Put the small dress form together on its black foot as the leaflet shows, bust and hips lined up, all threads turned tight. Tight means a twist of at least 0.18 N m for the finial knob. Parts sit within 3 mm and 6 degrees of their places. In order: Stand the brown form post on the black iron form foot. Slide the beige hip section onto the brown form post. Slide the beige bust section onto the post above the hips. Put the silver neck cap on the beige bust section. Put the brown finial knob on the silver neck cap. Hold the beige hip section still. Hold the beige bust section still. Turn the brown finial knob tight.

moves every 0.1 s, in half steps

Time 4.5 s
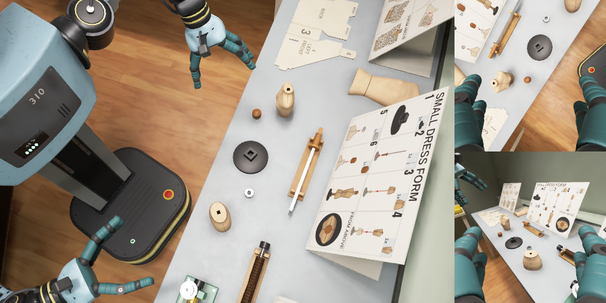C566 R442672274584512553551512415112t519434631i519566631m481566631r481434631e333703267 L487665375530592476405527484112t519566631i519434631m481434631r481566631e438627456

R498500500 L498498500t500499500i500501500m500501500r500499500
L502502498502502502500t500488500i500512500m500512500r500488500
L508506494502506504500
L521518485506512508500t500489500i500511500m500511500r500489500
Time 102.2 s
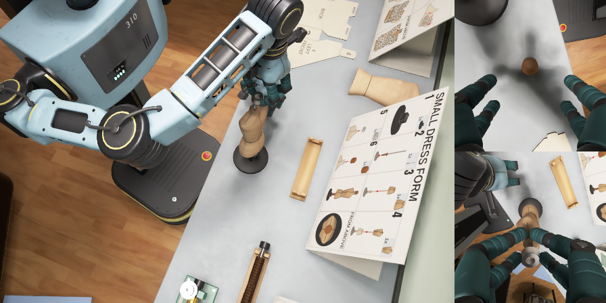C566 R510659356497600497564500423002t519489628i519507627m481518631r481482631e452627315 L512719387500600500430499571080t519548631i519452631m481452631r481548631e511678462

R496498498
R496498496
hold
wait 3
R496500500
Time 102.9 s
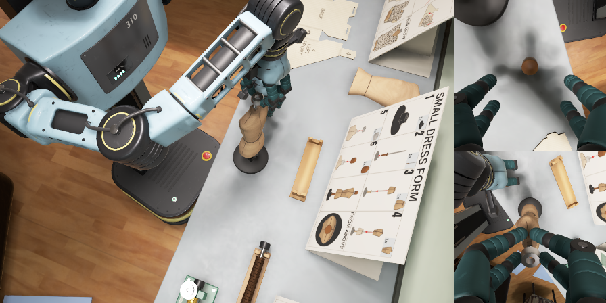C566 R510659355497600497564500423002t519489628i519507627m481518631r481482631e452627314 L512719387500600500430499571080t519548631i519452631m481452631r481548631e511678462

R494504498498500502500
R492508496e498496498
R490510497e496490494
R492510496e494490492
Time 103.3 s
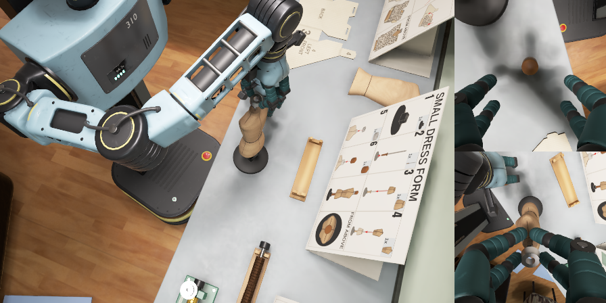C566 R509661355495600496564500423002t519489628i519507627m481518631r481482631e452627314 L512719387500600500430499571080t519548631i519452631m481452631r481548631e511678462

R492512498e496492494
R496512500e496494496
R496514498e496490496
R496512498e498490498
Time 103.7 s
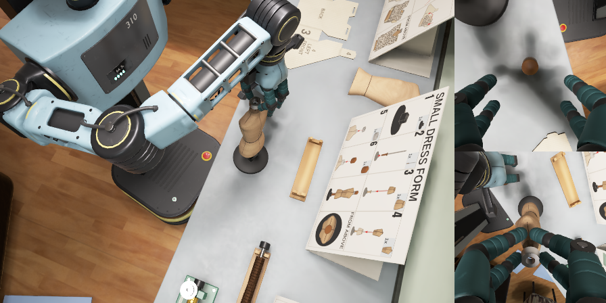C566 R509663355495600496564500423002t519489628i519507627m481518631r481482631e451625313 L512719387500600500430499571080t519548631i519452631m481452631r481548631e511678462

R496512498e496494496
R496512500e498494498
R496514500e500496500
R496514498e498496498
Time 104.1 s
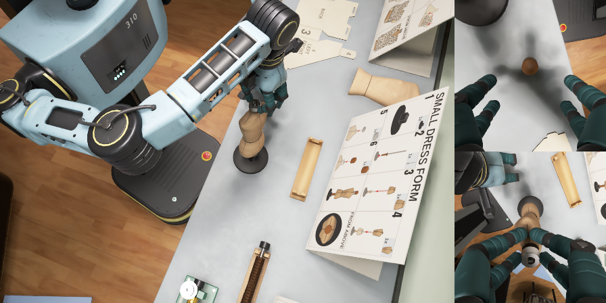C566 R509665355495600496564500423002t519489628i519507627m481518631r481482631e450624312 L512719387500600500430499571080t519548631i519452631m481452631r481548631e511678462

R496514498
R496510498
R496508500
R498506500
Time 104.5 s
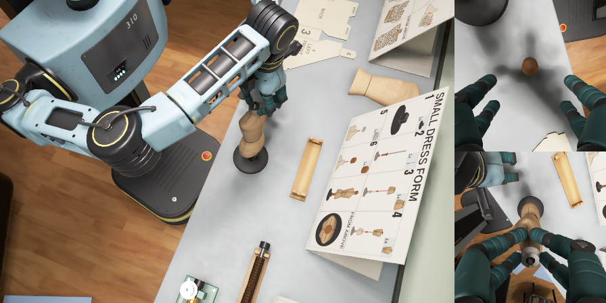C566 R509668355495600496564500423002t519489628i519507627m481518631r481482631e450624312 L512719387500600500430499571080t519548631i519452631m481452631r481548631e511678462

hold
hold
hold
R494500496502500500500
R492500494
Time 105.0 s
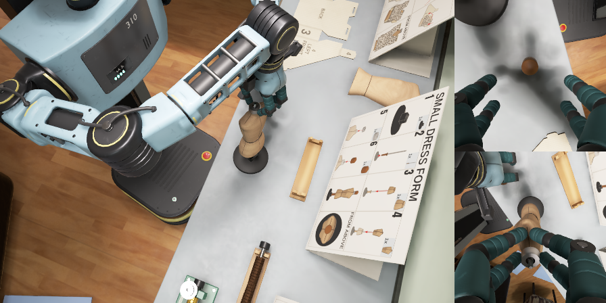C566 R509668354495600496564500423002t519489628i519507627m481518631r481482631e450624312 L512719387500600500430499571080t519548631i519452631m481452631r481548631e511678462

R489498491504500498500
R489498491504500496500
R487498491
R489498491504500496500
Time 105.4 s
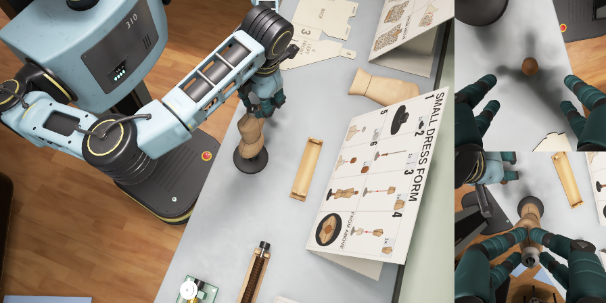C566 R507668353497600498564500423002t519489628i519507627m481518631r481482631e449625308 L512719387500600500430499571080t519548631i519452631m481452631r481548631e511678462

R490500493
hold
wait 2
Rt500499500i500501500m500489496r500511496
Rt500489503i500512504m500499500r500500499
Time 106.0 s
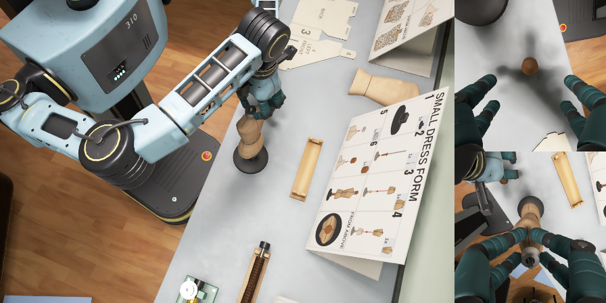C566 R506668352498600499564501423002t519489628i519507627m481518631r481482631e447625306 L512719387500600500430499571080t519548631i519452631m481452631r481548631e511678462

Rt500469505i500534507m500522503r500478503
Rt500457503i500547505m500537501r500463501
Rt500464500i500541501m500538500r500462500
R496498498m500525498r500475498
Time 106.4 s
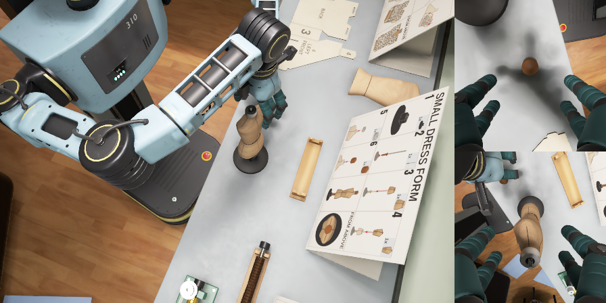C566 R507668352498600499564501423087t519447632i519550633m481550633r481449633e447625306 L512719387500600500430499571080t519548631i519452631m481452631r481548631e511678462

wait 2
Rm500502499
hold
R498496500
R498486500
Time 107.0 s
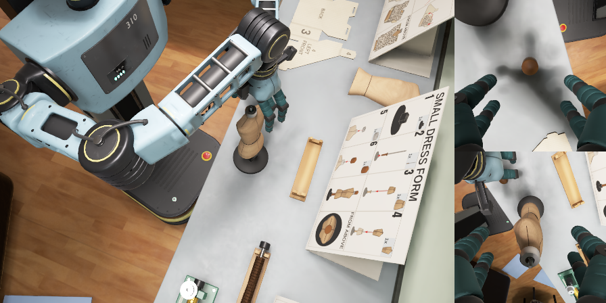C566 R506668352498600499564501423098t519443631i519557631m481558631r481443631e447625306 L512719387500600500430499571080t519548631i519452631m481452631r481548631e511678462

R496472500
R496450500
R496432500502500498500
R494428498512500491500
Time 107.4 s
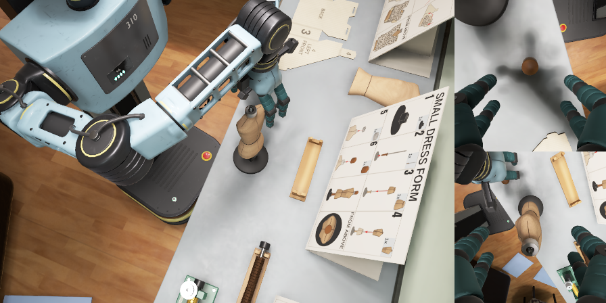C566 R506661352498600499564501423098t519443631i519557631m481558631r481443631e447622308 L512719387500600500430499571080t519548631i519452631m481452631r481548631e511678462

R492440494523498483500
R485458489542496470500
R479474483558494457500
R472486473569496450500
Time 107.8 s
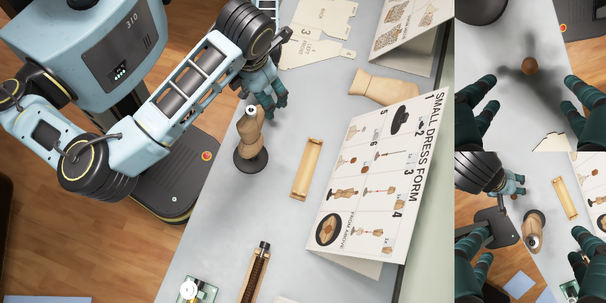C566 R506653352510598515566505425098t519443631i519557631m481558631r481443631e440624296 L512719387500600500430500571080t519548631i519452631m481452631r481548631e511678462

R464494466573498450500
R458500456574502454500
R451506449570504458500
R451526447558506463500
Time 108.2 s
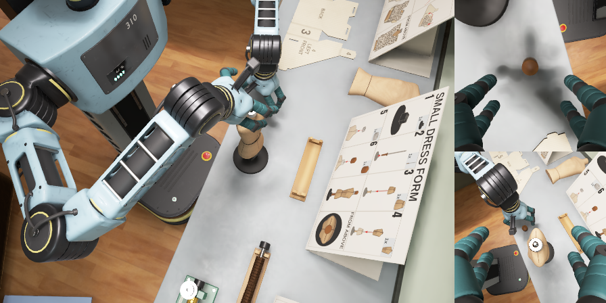C566 R500651346539573557569518430098t519443631i519557631m481558631r481443631e419642278 L512719387500600500430499571080t519548631i519452631m481452631r481548631e511678462

R451552449548504465500e354590464
R455590454534504464500e355584484
R458620460524504461500e362578502
R462642466514504461500e377572515
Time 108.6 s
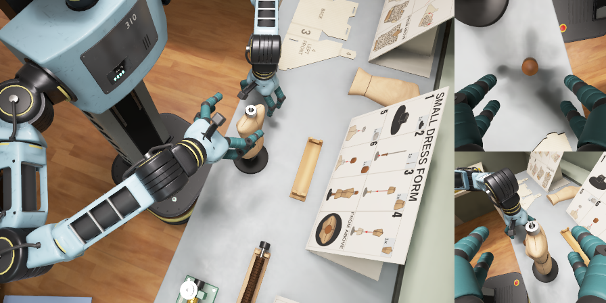C566 R492663337554547570572518433098t519443631i519557631m481558631r481443631e394657273 L512719387500600500430500571080t519548631i519452631m481452631r481548631e511678462

R467646474508504462500e401562523
R473636479502504468500
R479616485498504472500
R485586491497502480500
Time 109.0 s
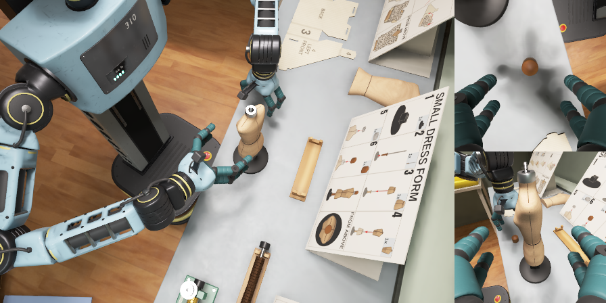C566 R488686333564532570573505432098t519443631i519557631m481558631r481443631e378667277 L512719387500600500430499571080t519548631i519452631m481452631r481548631e511678462

R490558495497502488500
R494530498498500494500
hold
hold
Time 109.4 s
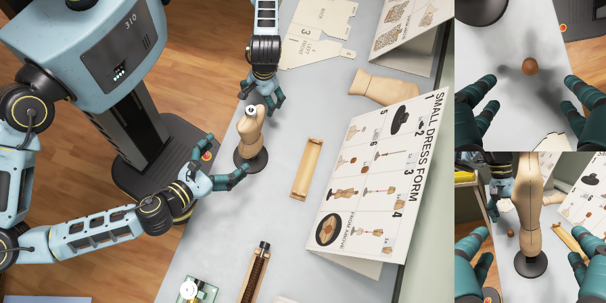C566 R487694332566529569572500431098t519443631i519557631m481558631r481443631e376671279 L512719387500600500430499571080t519548631i519452631m481452631r481548631e511678462

hold
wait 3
R500498504
hold
hold
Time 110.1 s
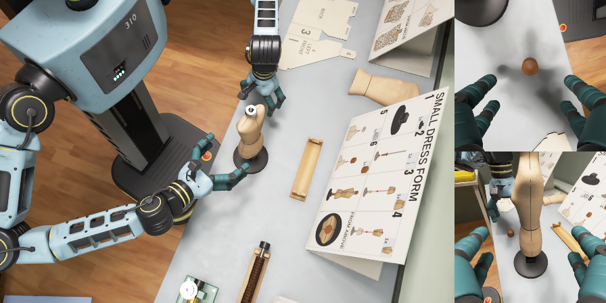C566 R487694333566529570573500431098t519443631i519557631m481558631r481443631e376671279 L512719387500600500430499571080t519548631i519452631m481452631r481548631e511678462

hold
hold
L498510502t500487501i500511500m500511500r500489500
L498520502
L498534502t500487501i500511500m500511500r500489500
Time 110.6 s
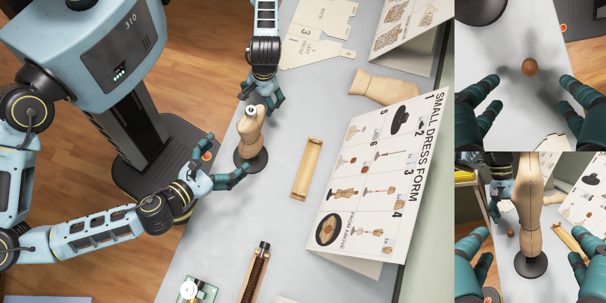C566 R487694333566529570573500431098t519443631i519557631m481558631r481443631e376671279 L512721387500600500430499571065t519539631i519458631m481458631r481542632e511678462

L500544502t500490500i500511500m500511500r500489500
L500544502t500495500i500510500m500506500r500490500
L498540502t500495500i500505500m500505500r500495500
L498536502498500498500t500499500i500501500m500501500r500499500
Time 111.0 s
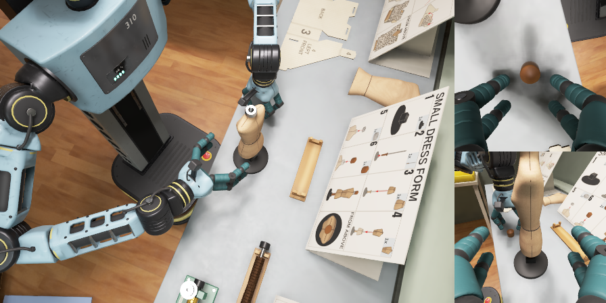C566 R487694333566529570573500431098t519443631i519557631m481558631r481443631e376671279 L512728387500600501430499571046t519531632i519469632m481467631r481531632e509680463

L498532502t500495499i500505499m500507499r500495499
L498526500t500499500i500502500m500504500r500498500
L498518500m500503500
L500510500
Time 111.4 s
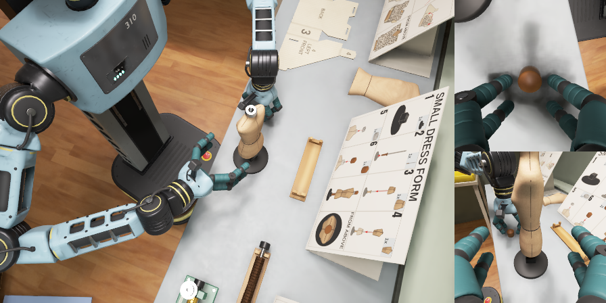C566 R487694333566529570573500431098t519443631i519557631m481558631r481443631e376671279 L512733387500600500430500571041t519528631i519471631m481471631r481529631e508681463

hold
hold
L498500502
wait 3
Lt500487500i500513500m500512500r500487500
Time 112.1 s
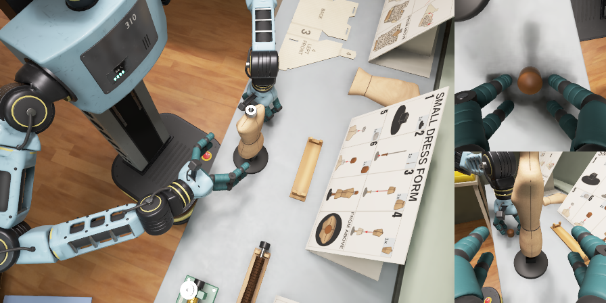C566 R487694333566529570573500431098t519443631i519557631m481558631r481443631e376671279 L512734387500600500430500571042t519528632i519471631m481471631r481529631e508681464

hold
Lt500488500i500513500m500513500r500487500
Lt500497499i500503499m500506499
Lt500496498i500505498m500502499r500497499
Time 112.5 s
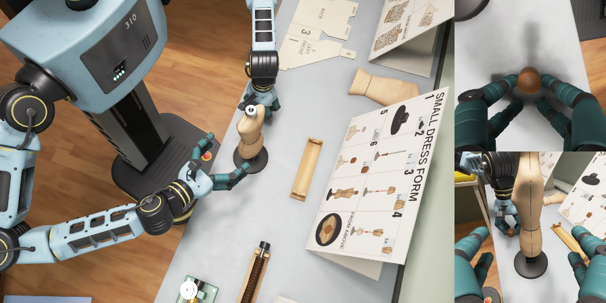C566 R487694333566529570573500431098t519443631i519557631m481558631r481443631e376671279 L512734387500600500430500571024t519519632i519478632m481484631r481516632e508681464

Lt500493497i500510496m500505497r500494497
Lt500490496i500516494m500509496r500490495
Lt500489496i500517494m500511496r500489495
Lr500492497
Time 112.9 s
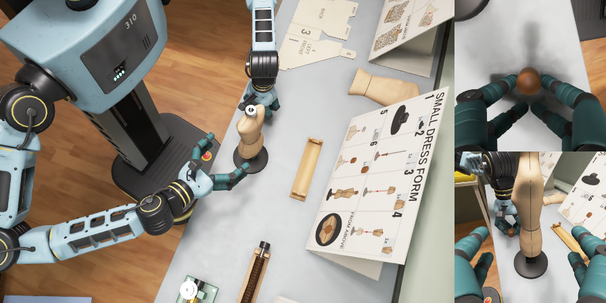C566 R487694333566529570573500431098t519443631i519557631m481558631r481443631e376671279 L512734387500600500430500571022t519518631i519479631m481492627r481507627e508681464

Lm500504499r500496499
Lr500499500
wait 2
L498486500
L498472500
L498456502500498500500
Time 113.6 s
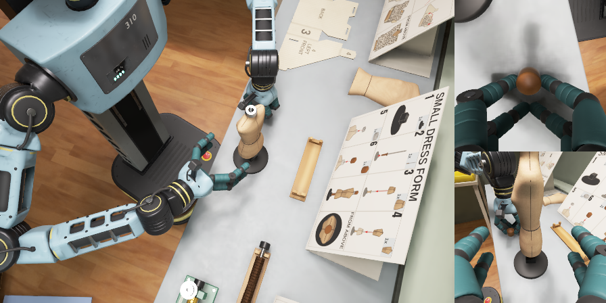C566 R487694333566529570573500431098t519443631i519557631m481558631r481443631e376671279 L512732387500600500430500571022t519518631i519479631m481492628r481506627e509680463

L498446502500494502500
L492432506498482508500
L485422511495468514500
L475406517491448523500
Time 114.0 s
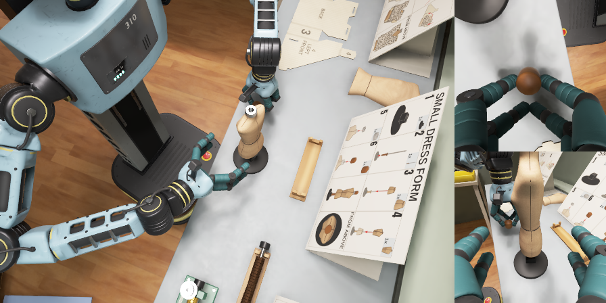C566 R487694333566529570573500431098t519443631i519557631m481558631r481443631e376671279 L511723387498600499425499567022t519518631i519479631m481492628r481506627e510678464

L469392522490430529500e506454538
L465380520492410534500e508448538
L467374516494394536500e506450534
L470376506502386538500e509464516
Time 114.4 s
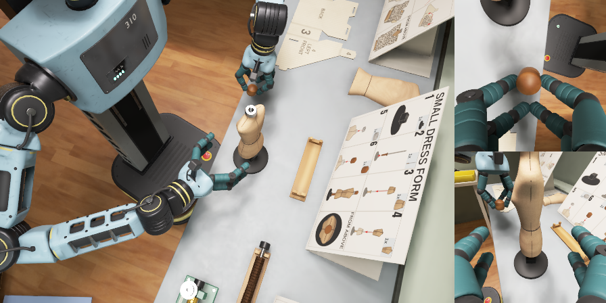C566 R487694333566529570573500431098t519443631i519557631m481558631r481443631e376671279 L505701390483598487403486522022t519518631i519479631m481493628r481507627e511670471

L474384495508382540500
L479394487514382539500e522464491
L483402481516382539500e525464483
L487408477520382539500e527468474
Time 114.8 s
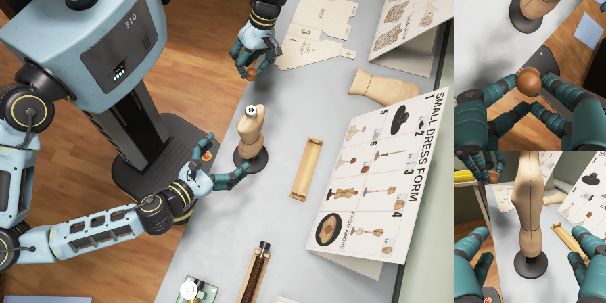C566 R487694333566529570573500431098t519443631i519557631m481558631r481443631e376671279 L502682389474594477418466454022t519518631i519479631m481493628r481507627e514663470

L488412473522382541500
L492416468526382541500
L494420464526382539500
L496426460526382537500
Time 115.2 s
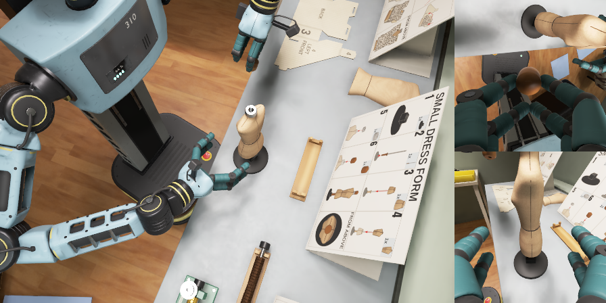C566 R487694333566529570573500431098t519443631i519557631m481558631r481443631e376671279 L500668383471591471476464410022t519518631i519479631m481493628r481507627e519659463

L496432458526382535500
L498438456526382533500
L499444452526382529500e522440457
L501452448527382525500
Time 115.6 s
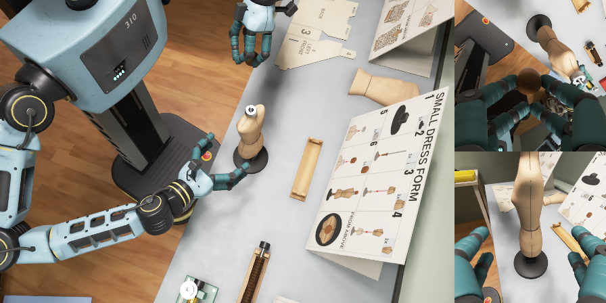C566 R487694333566529570573500431098t519443631i519557631m481558631r481443631e376671279 L500657375476591467547481414022t519518631i519479631m481493628r481507627e524652454

L503458444529380522500
Re502500498 L505466440531380518500e512426433
L506474434531380514500e506416432
L510484429533380510500t500491497e496402426
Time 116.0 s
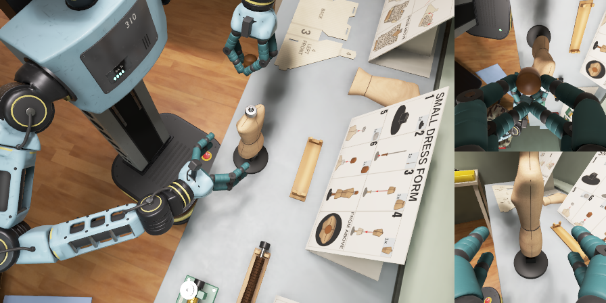C566 R487694333566529570573501431098t519443631i519557631m481558631r481443631e376670279 L502651365487595471594502465022t519518631i519479631m481493628r481507627e526639443

L512492425534382508500e487406419
L514500425536386504500e477406413
L514506427534394502500e467410412
L515510439530410500500e464426424
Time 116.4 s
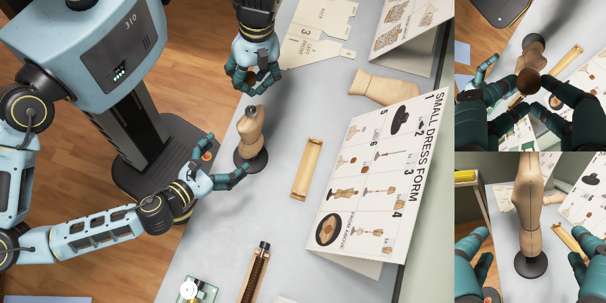C566 R487694333566529570573500431098t519443631i519557631m481558631r481443631e376670279 L504650352498599489594506533022t519518631i519479631m481493628r481507627e523623428

L511514451522430499500e467444438
L508520469514454499500e476466461
L503526484508474500500e487482481
L502530496502488500500
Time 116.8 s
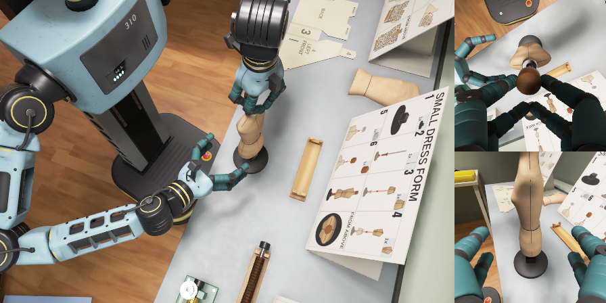C566 R487694332566529570573500431098t519443631i519557631m481558631r481443631e376670279 L506654345500600500578500563022t519518631i519479631m481493628r481507627e518615419

L500530502
L500522504
hold
L498504502
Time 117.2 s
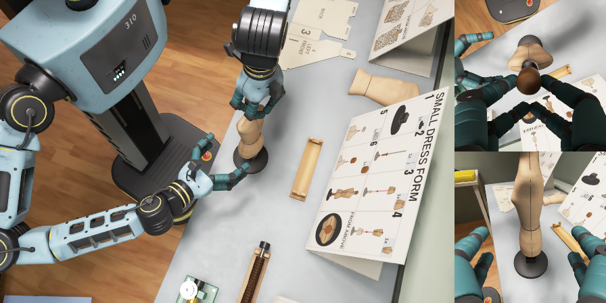C566 R487694333566529570573500431098t519443631i519557631m481558631r481443631e376670279 L506658345500600500577500564022t519518631i519479631m481493628r481507627e519616420

hold
hold
hold
L500502504
L500506504
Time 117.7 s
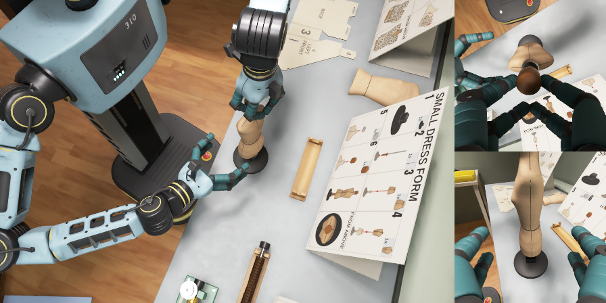C566 R487694333566529570573500431098t519443631i519557631m481558631r481443631e376670279 L506658345500600500577500564022t519518631i519479631m481493628r481507627e519616420

L498510504
L498510504
L498510504
L498510504
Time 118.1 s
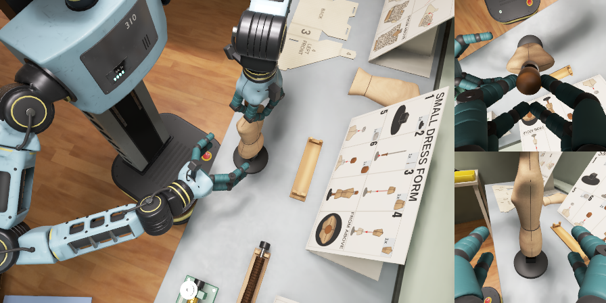C566 R487694333566529570573500431098t519443631i519557631m481558631r481443631e376670279 L506660345500600500577500564022t519518631i519479631m481493628r481507627e519617420

L498510502
L500510502
L500510502
L500510502
